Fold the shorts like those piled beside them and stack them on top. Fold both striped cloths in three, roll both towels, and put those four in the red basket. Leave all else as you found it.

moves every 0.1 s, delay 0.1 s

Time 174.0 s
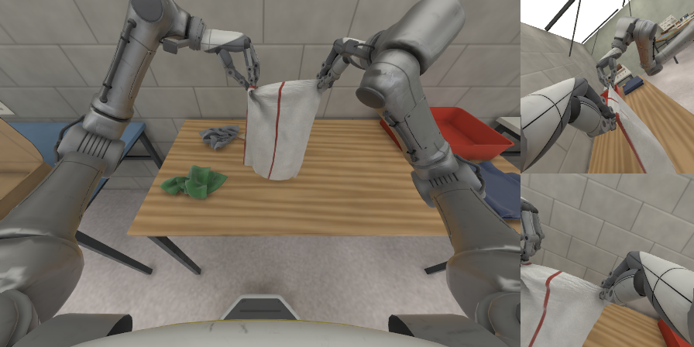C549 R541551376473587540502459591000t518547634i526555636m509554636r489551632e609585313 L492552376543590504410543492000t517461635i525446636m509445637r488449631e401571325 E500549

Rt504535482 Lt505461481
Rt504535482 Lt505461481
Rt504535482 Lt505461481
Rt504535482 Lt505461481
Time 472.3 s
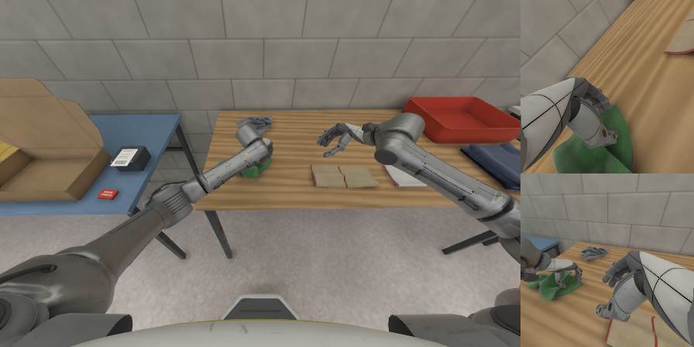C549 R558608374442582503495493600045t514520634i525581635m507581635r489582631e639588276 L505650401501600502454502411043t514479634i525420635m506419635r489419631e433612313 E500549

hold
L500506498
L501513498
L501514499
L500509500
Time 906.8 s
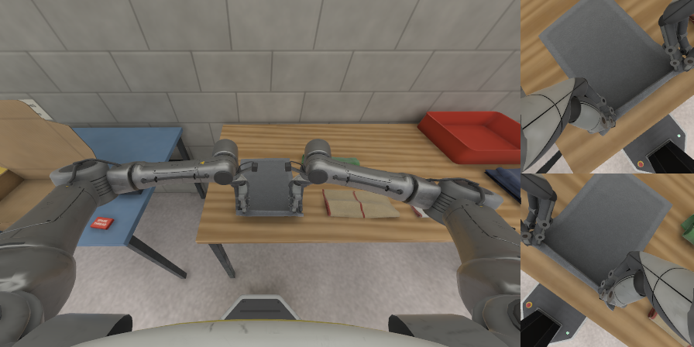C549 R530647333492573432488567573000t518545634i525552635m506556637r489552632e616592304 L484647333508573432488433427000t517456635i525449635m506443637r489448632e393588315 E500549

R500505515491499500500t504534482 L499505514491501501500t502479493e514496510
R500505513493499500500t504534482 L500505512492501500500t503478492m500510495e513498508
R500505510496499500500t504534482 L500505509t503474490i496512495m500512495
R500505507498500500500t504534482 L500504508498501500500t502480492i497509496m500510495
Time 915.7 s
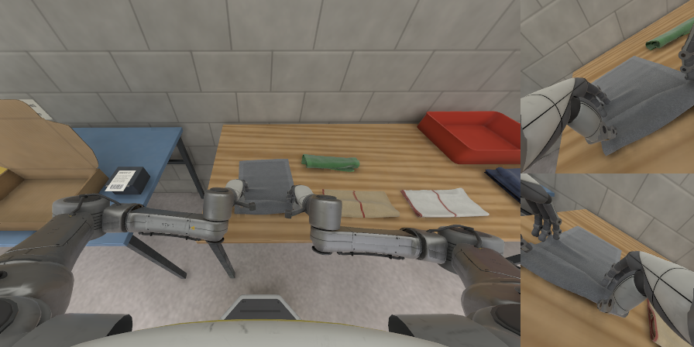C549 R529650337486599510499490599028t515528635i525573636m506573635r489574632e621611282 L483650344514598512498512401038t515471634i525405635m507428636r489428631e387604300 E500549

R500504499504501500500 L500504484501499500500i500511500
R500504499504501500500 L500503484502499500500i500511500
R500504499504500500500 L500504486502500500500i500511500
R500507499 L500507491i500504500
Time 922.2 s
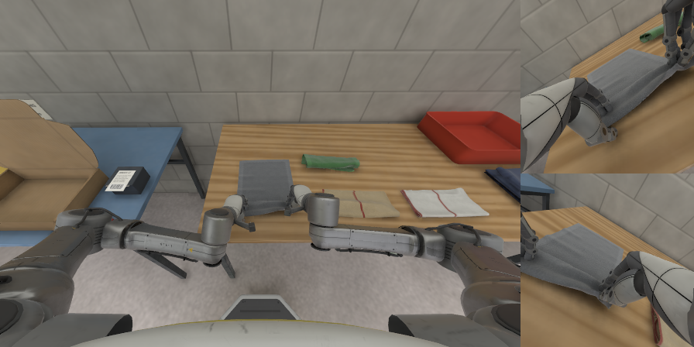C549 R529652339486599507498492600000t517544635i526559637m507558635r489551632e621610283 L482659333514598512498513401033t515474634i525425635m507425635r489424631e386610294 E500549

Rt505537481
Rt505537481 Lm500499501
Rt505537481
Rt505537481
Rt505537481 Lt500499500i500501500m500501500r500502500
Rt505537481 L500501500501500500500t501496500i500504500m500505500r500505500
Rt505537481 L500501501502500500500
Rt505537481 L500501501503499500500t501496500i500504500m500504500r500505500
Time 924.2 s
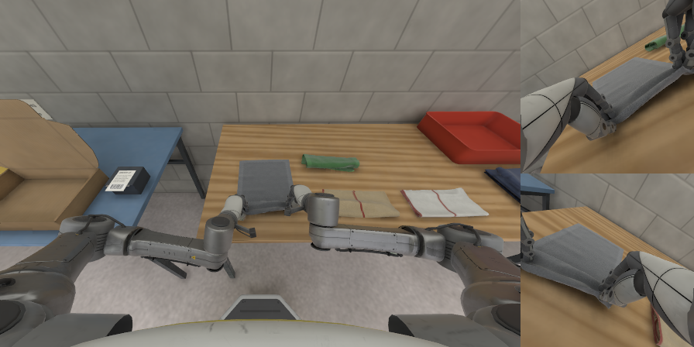C549 R529652339486599507498492600000t517544635i526559637m507558635r489551632e621610284 L483659337515595527500527404006t516464635i525442636m507442635r489444632e387614292 E500549

Rt505537481 Lt501492498m500503499
Rt505537481 Lt503477492i497513495m499507497
Rt505537481 Lt504465484i495519491m499511494
Rt505537481 Lt505462482i494521490m499512494
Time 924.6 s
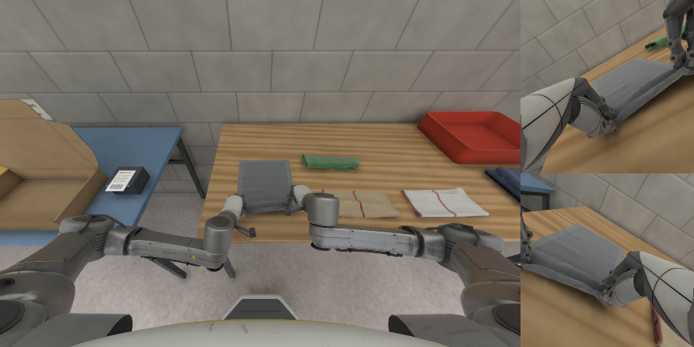C549 R529652339486599507498492600000t517544635i526559637m507558635r489551632e621610284 L482659337515595527500527404001t516462635i525446636m507443636r489447632e387614292 E500549

Rt505537481 Lt505463482
Rt505537481 Lt505464482
Rt505537481 Lt505463482m499513494
R500499500499499500500t505537481 L500502499t505463483
R500498499498499500500t505537481 L500498500494500501500t505463483e500492508
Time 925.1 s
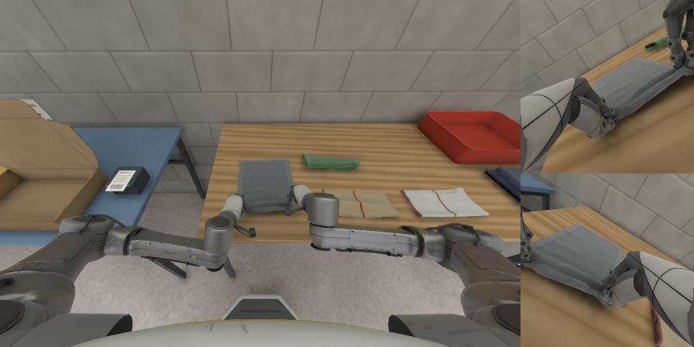C549 R529652339486599507498492600000t517544635i526559637m507558635r489551632e621610284 L482659337515595527500527404000t517460634i526447635m507443636r489447632e387614292 E500549

R500496499496499500500t505537481 L499494501489501501500t505463483i493520490
R500496499495500500500t505537481 L499491501486502500500t505463482
R500496498495500499500t505537481 L500489500485502500500t504470487i494517492m497512494
R500495498496499499500t505537481 L500487501485502501500t503476491i495513495m497510496
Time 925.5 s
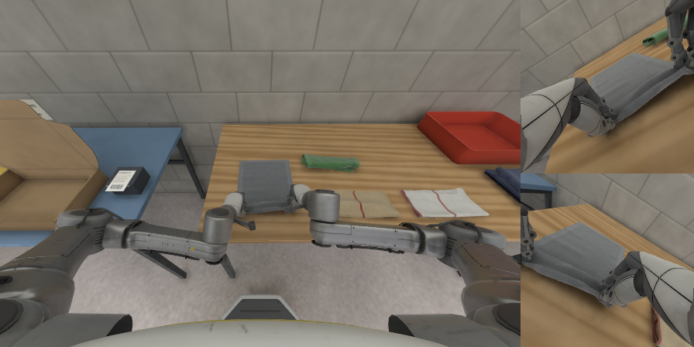C549 R529652339486599502497497600000t517544635i526559637m507558635r489551632e622609285 L482657337514598515498515401000t517459635i526448635m509443637r489448632e386610295 E500549

R500495498495499500500t505537481 L500488501485502501500t502479493i496511495e499478518
R500496500491499500500t505537481 L500490501485502501500t503476491i496513494e499477518
R500496501487498499500t505537481 L500492501485502501500t503472489i496516493m498511495e499479516
R500495501485498499500t505538481 L500493501485502500500t504469486i493517492m498512494e500479515
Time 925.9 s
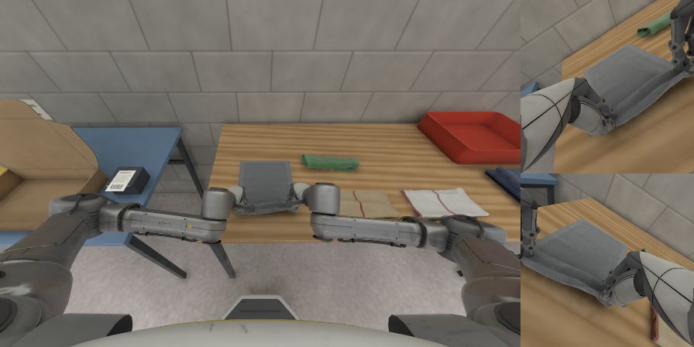C549 R529650338486599493496506600000t517544635i526559637m507558635r489551632e622606288 L482653336514599493496493400000t517460635i527447635m508443637r489448632e386601302 E500549

R500495501485498500500t505538481 L500493501485502500500t504466484i493518491m498513493e501480514
R500495501485498500500t505538481 L499493501485502501500t505463482i494521490m499514493
R500495501484498499500t505538481 L499494501485502501500t505463482i493520490
R500495501484498499500t505538481 L500494501485502501500t505464482
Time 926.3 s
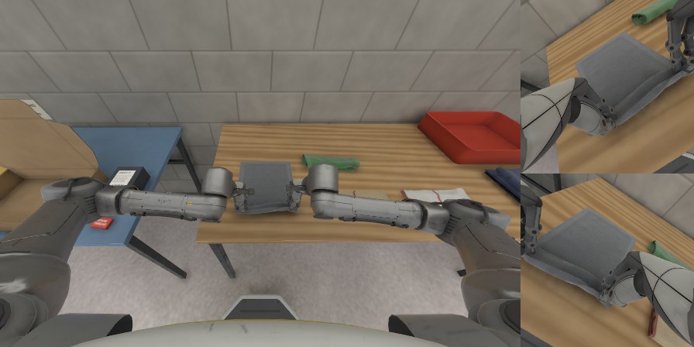C549 R529649338487595472493527596000t517544635i526559637m507558635r489551632e621599295 L482651336512595471493472404000t517459635i526447635m506445636r489448632e386593307 E500549

R499496501485497500500t505538481 L500494501485502501500t504466484i494519491m498512494
R499496501485498500500t505538481 L500494501485502501500t504465483i494520490m498513493
R500496500485498499500t505538480 L500494501485502500500t505463482i493521490
R500496500485498499500t505538480 L500494500485503500500t505464482
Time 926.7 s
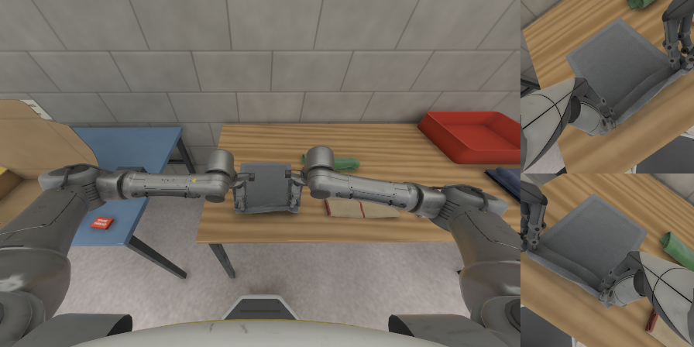C549 R529647338489587451490548587000t517544635i526559637m507558635r489551632e618594301 L482648336510587451491452413000t517458635i525447635m508445636r489448632e388587312 E500549

R500496501486498500500t505538480 L500494500486502500500t505463482
R500497500491499500500t505538480 L500496500491501501500t504466484i494519491m496512494
Rt505538480 Lt503474489i495514494m496510495
Rt505538480 Lt502481493i496510495m497508496
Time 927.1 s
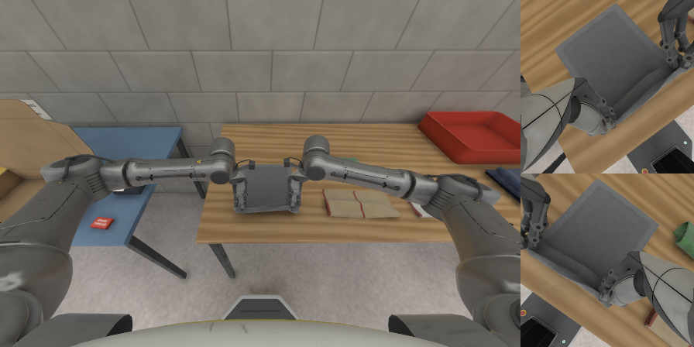C549 R529646337491576436489563577000t517544635i526559637m507558635r489551632e615591305 L482646335509576436489437423000t517458635i526447635m509445637r489448632e391584315 E500549

Rt505538480 Lt502481493
Rt505538480 Lt502481493
Rt505538480 Lt502481493
Rt505538480 Lt502480493
Rt505538480 Lt502480493
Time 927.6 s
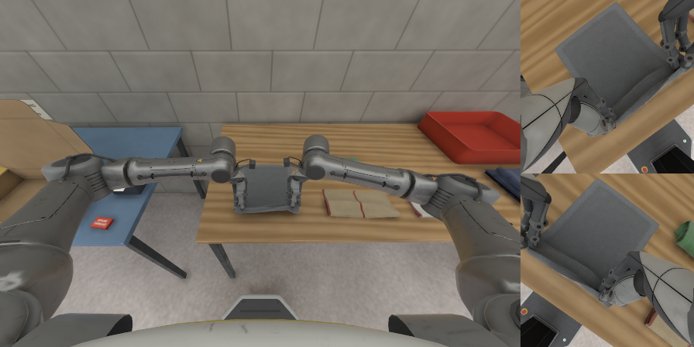C549 R529646337491576436489563576000t517544635i526559637m507558635r489551632e615591306 L482646336508576436489437424000t517459635i524447635m506445637r489448632e391584315 E500549

R500500502498499500500t505538480 L500500502498501500500t502480493
R499501507495499500500t505538480 L500500508495501500500t502480493
R499502512492499499500t505538480 L500501514492501500500t502480493
R500502514491499499500t505538480 L500501516490501500500t502480493
R500502513490498500500t505538480 L500501515490502500500t502480493
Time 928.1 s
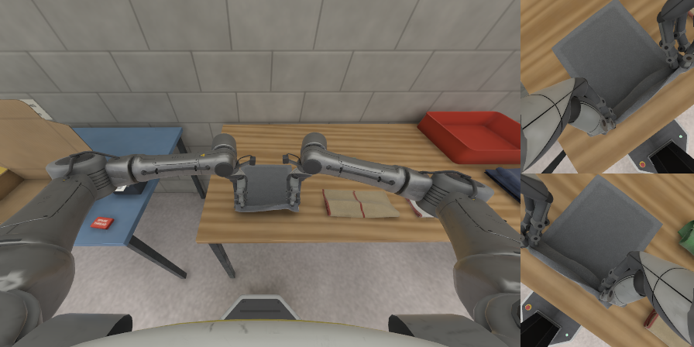C549 R529646340492572431488568572000t517544635i526559637m507558635r489551632e612590309 L482646339508572431488432428000t517459635i524447635m506445637r489448632e394583317 E500549

R500501513490498500500t505538480 L500501514491502501500t502480493
R500502511492499500500t505538480 L500501513493501501500t502480493e517496510
R500504511t505538480 L500503512496500500500t502480493
R500505509499500499500t505538480 L500505510t502480493
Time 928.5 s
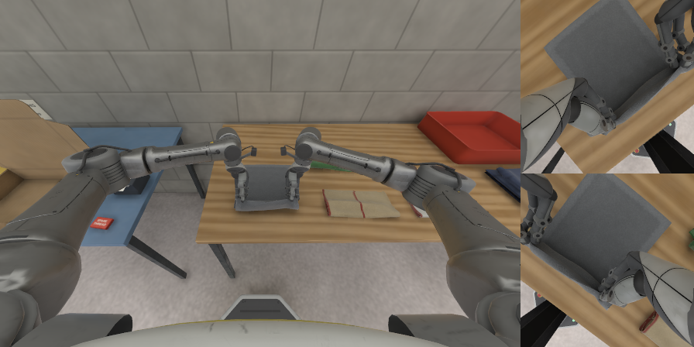C549 R529647345494561421487578562000t517544635i526559637m507558635r489551632e606589313 L482647344506562421487422438000t517459635i524447635m506445637r489448632e400582321 E500549

R500506508t505538480 L499506510500500500500t502480493
R499506509500500500500t505538481 L499506510t502480493
R500506509t505538481 L500507509499501500500t502480493
R500506509500500500500t505538480 L500507509t502480493
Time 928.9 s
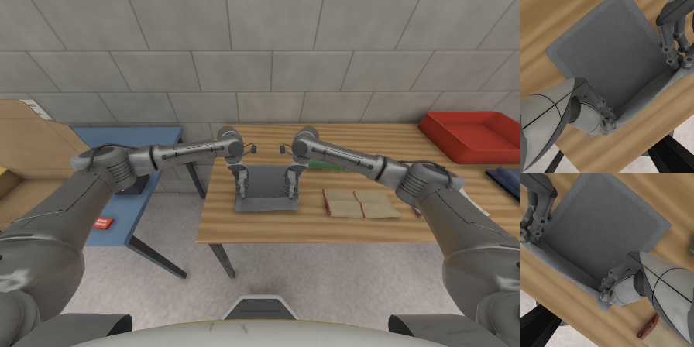C549 R529649349494560420487579560000t517544635i526559637m507558635r489551632e603590315 L482649349506560420487421440000t517459635i524447635m506445636r489448632e403583322 E500549

R500506509t505538480 L500507510t502480493
R500506509t505538480 L500507510501499500500t502480493
R500506509501500500500t505538480 L499507509502499500500t502480493
R500506509t505538480 L499507508t502480493
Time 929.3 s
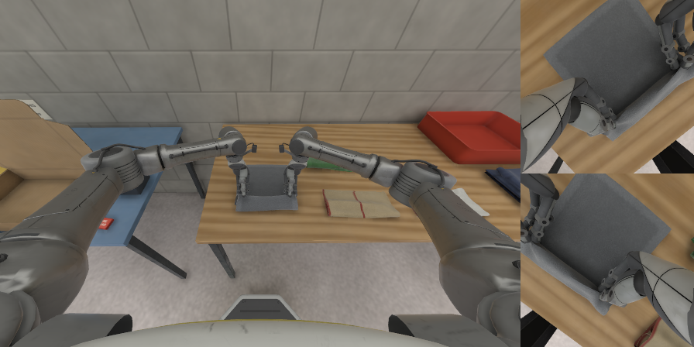C549 R529652353494560420487579560000t517544635i526559637m507558635r489551632e600591316 L482652354506559420486421440000t517460635i524447635m506445636r489448632e407584323 E500549

R500506509t505538480 L500507509t502480493
R500505505501500500500t505538480 L501505506501500500500t502480493
R500503498t505538480 L500502498t502480493
R500500491t505538480 L499500491t502480493
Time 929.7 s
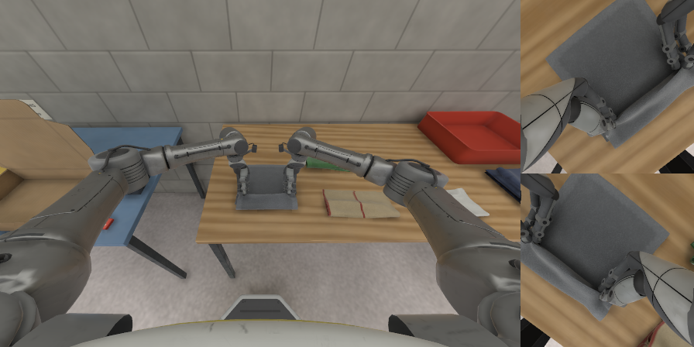C549 R529655357494560421487578561000t517544635i526559637m507558635r489551632e597591317 L482656357506560421487422439000t517460635i524447635m506445636r489448632e410585323 E500549

R500499488t505538480 L499499488t502480493
R500499489t505538480e504499499 L500499488t502480493
R500500489t505538480 L500500489t502480493
R500499492t505538480 L500500491t502480493
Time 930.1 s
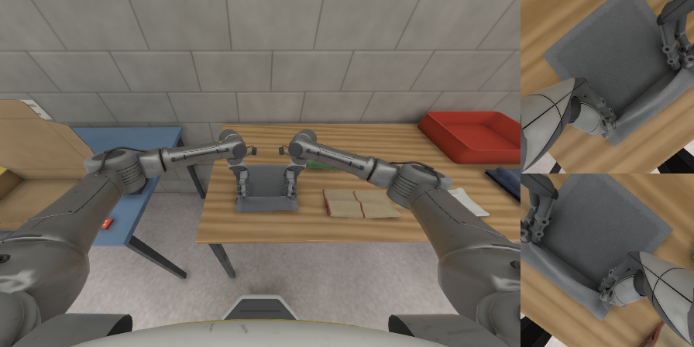C549 R529655354494561421487578561000t517544635i526559637m507558635r489551632e600592316 L482656354506561421487422439000t517460635i524447635m506445636r489448632e407586322 E500549

R500499495t505538480 Lt502480493
Rt505538480 Lt502480493
Rt505538480 Lt502480493
Rt505538480 Lt502480493
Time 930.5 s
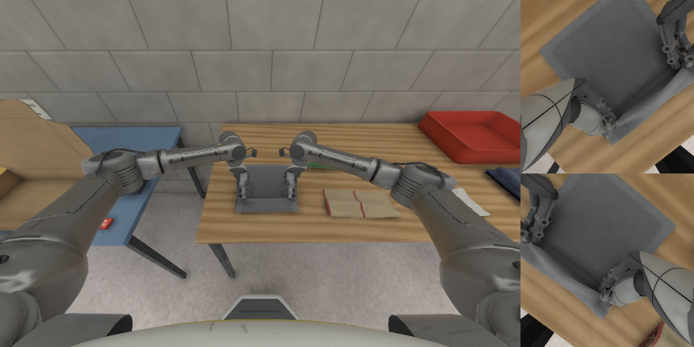C549 R529655352494561421487578561000t517544635i526559637m507558635r489551632e601592315 L482656352506561421487422439000t517460635i524447635m506445636r489448632e406586322 E500549

R499499499501500500500t504535483i495477490m499492496r500501500 Lt502482494i498509497m500506497r499499500
R499497498t502518492i498491496m499500498r500508500 L500497498501500500500t500493496i500499499m500498498r499492500
R500496497502500500500t499496498i500508500m499510500r500516500 L500496497502500500500t499505499i501487502m500488500r500486501
R500496498t498486499i500513499m500513500r500518500 L499496497502500500500t498510500i500482501m500485500r500485500
R500496498502500500500t497484499i499516499m500513501r500512500 L499496498502500500500t498510500i500481500m500486500r500491499
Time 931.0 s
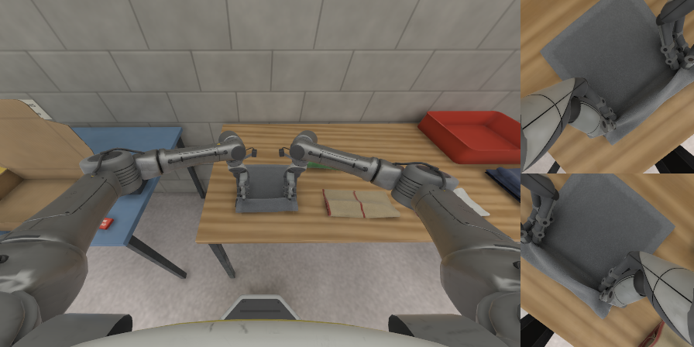C549 R529655351494562422487577562001t517544634i526560637m506561634r489559632e602591315 L482655351506562422487423438002t517462634i524445636m506442635r488441632e405586321 E500549

R500496498502500500500t498488501i499508499m500506501r500507500 L500496498502500500500t499507500i500487499r500492499
R500496497502501500500t499496500i500501499m500503501 L500496498502500500500i500495499
R500496497502501500500r500501500 L500496497502500500500i500500499m500497500
R500496499502500500500t500501500m500499500 L500496499503499500500
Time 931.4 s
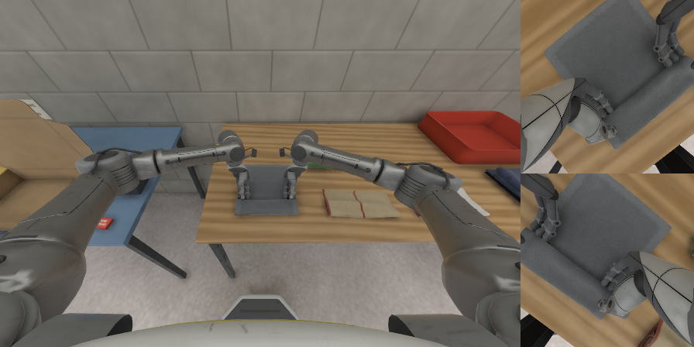C549 R529654351493564424487575565028t515529634i525573635m506572635r489572632e603591314 L482654351506564424487425436027t515471634i525427636m506429635r489429631e404585321 E500549

R500497502504500500500m500499500 L500497501504499500500m500499500
R500497504506501500500 L499497504505499500500m500501500
R500497504506501500500 L500497504506499499500
R500495503508501500500 L500495503508499499500
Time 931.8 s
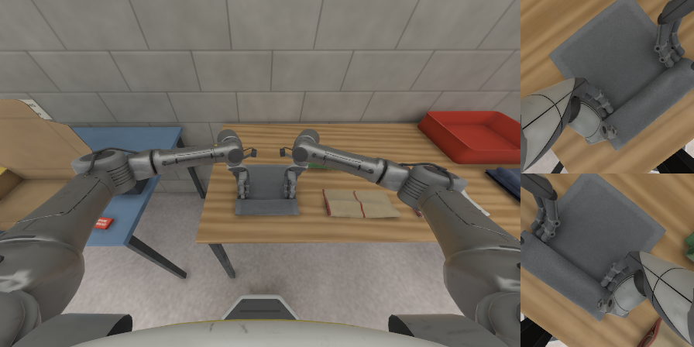C549 R529653352493568427488572569026t515529634i525572635m506572635r489572632e605591313 L482653352507568427488428432027t515471634i524428635m506427635r489428631e402585320 E500549

R500491500512502500500 L499491500512499500500
R501487497515502501500 L499487497515498500500e484493494
R500485495517502501500 L499486495517497499500
R501488493517503501500 L499488494517497499500
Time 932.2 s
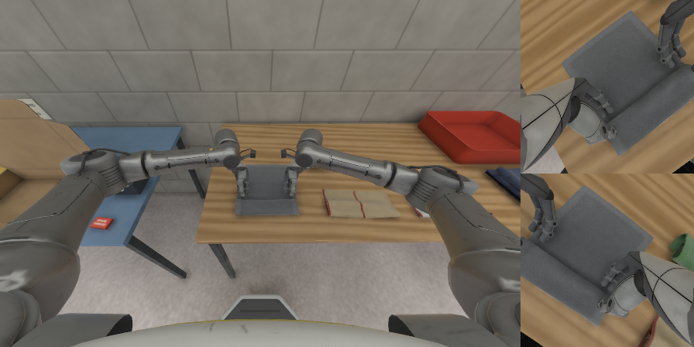C549 R529650353491579439489560579026t515530634i525572635m506572635r489572632e609590310 L482650353508579439489440421027t515471634i524428635m506428635r489428631e397583318 E500549

R500494491517503500500 L500493491517498499500
R500498488516502500500 L500498488516498499500
R500499487516502501500 L500500486516498499500
R500500486516502501500 L499500486516498499500
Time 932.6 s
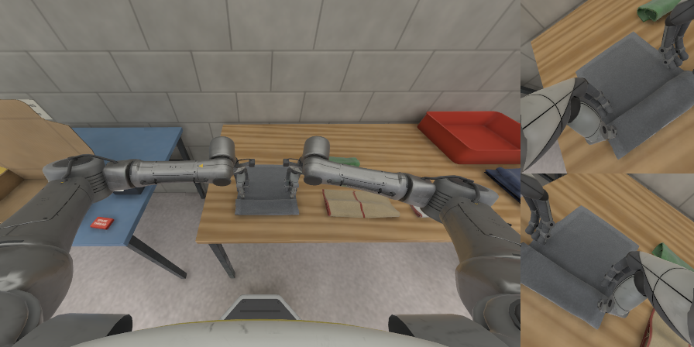C549 R529647351489591461492539592026t515530634i525572635m506572635r489572632e616592304 L482648351511591461491461408027t515471634i524428635m506428635r489428631e390585314 E500549

R500500486517502501500 L500499486517498499500
R500500487517502500500 L500500486517497500500
R500501487516503500500 L500501487516497500500e497518488
R500501487516503501500 L499502487516498500500e497518487
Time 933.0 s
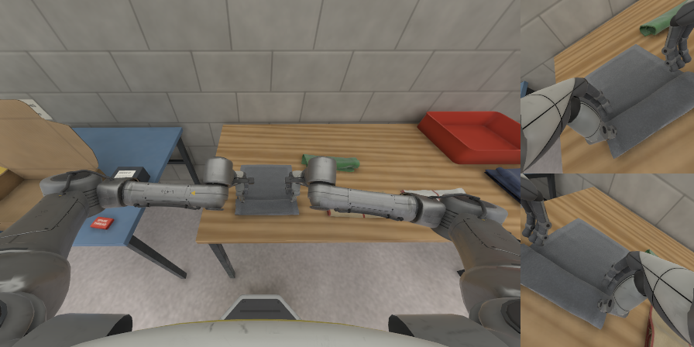C549 R529647347487598484494515599026t515530634i525572635m506572635r489572632e620599296 L482648347513598484494485401027t515471634i524428635m506428635r489428631e387592308 E500549

R500502487517502501500 L499502488516498499500e498520486
R500502489514502500500 L500501490514498499500e500518488
L500501494
hold
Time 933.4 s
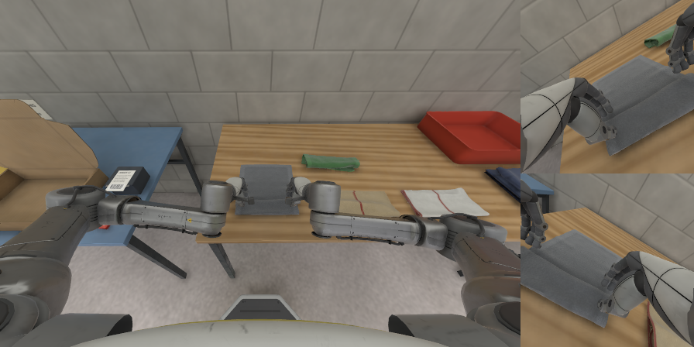C549 R529647344486599507498493600026t515530634i525572635m506572635r489572632e622607287 L482648344515599507498507400027t515471634i524428635m506428635r489428631e386599303 E500549

R499500500500500500500 L500501500
hold
hold
R499504497t500498500i500502500m500502500r500502500 L501503497t500501500i500499500m500498500r500498500
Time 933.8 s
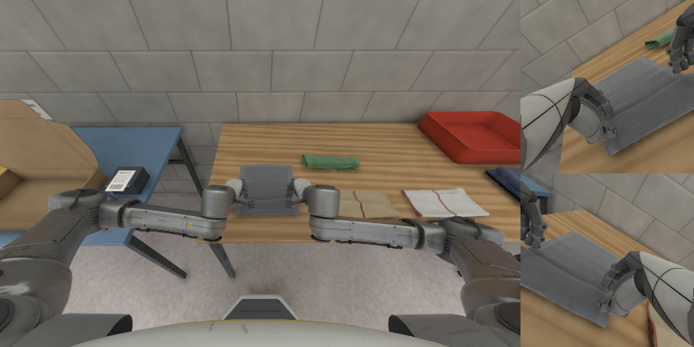C549 R529648343486599508498491600026t515530634i525572635m506572635r489572632e621608286 L482648343514599508498508400027t515471634i524428635m506428635r489428631e386600302 E500549

R498509496e499502499 L501508497
R499511496 L501511497
R500511497 L500511497
R499510497 L500510497
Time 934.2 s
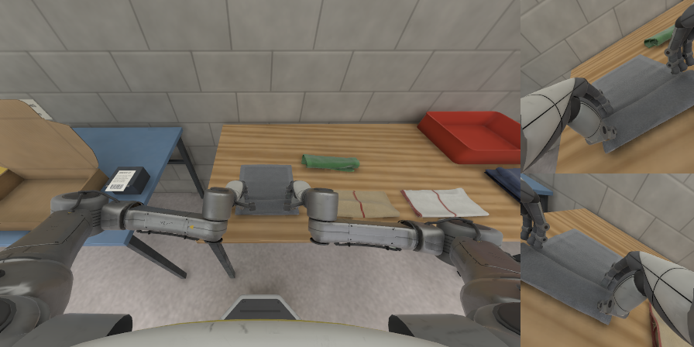C549 R529651343486599508498491600029t515528634i525574635m506574636r489574632e621608286 L483651343514599508498508400029t515472634i524427635m506426635r489426631e387602302 E500549

R499509498 L500509498
R500508499 L500508499
R500508499 L500508499
R500506499 L500507499
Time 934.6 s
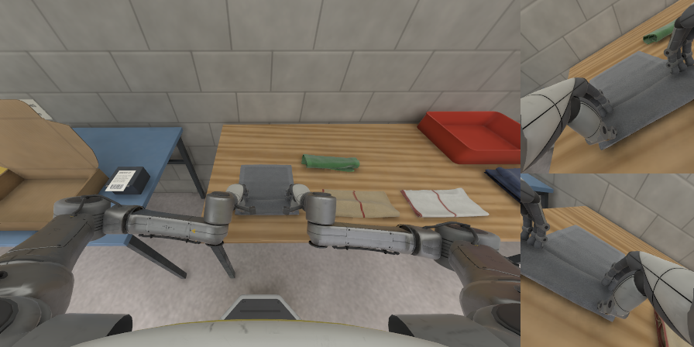C549 R529655342486599508498491600030t515528634i525574635m506574636r489574632e621611284 L483655342514599508498508400029t515472634i524427635m506426635r489426631e387604300 E500549

R500505499 L500505499
R500504499499500500500 L500503499
R500504499 L499503499
L499503499t500501500
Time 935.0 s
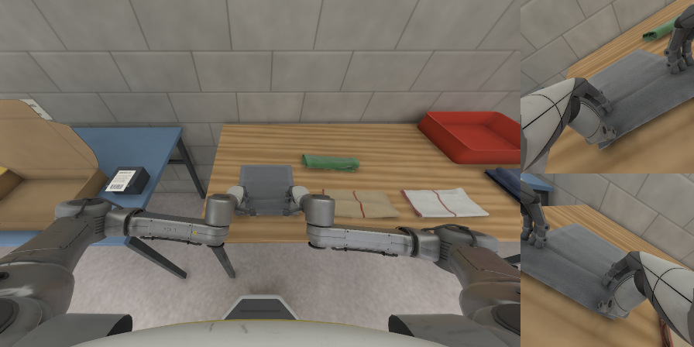C549 R529658342486599508498492600028t515529634i525574635m506573635r489574631e620612283 L483658342514599508498508400029t515471634i524427635m506426635r489426631e387606299 E500549

R500502499
Rt499497500r500501500
Rt499497501 Li501499500r500501500
Rt500499501i500499501m500499501r500499500 Lt500500501i501501500m500501500
Rt500503500i500496500m500496500r500496500 L500502500499500500500t500497500i500504500m500504500r500505500
Rt501504500i500495500m500495500r500496500 Lt501496500
